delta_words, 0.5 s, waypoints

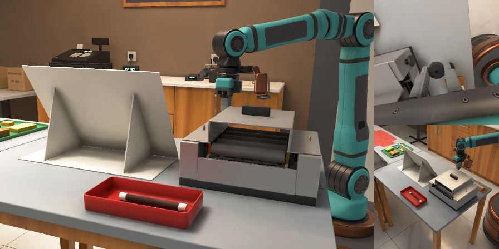R 128 197 1051, 0 100 0, 35 0 94, 28. Camera 296, 1 21 98, 100 -3 0

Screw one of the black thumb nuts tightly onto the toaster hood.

R left 59 up 67 near 134 ccw 33 close 28
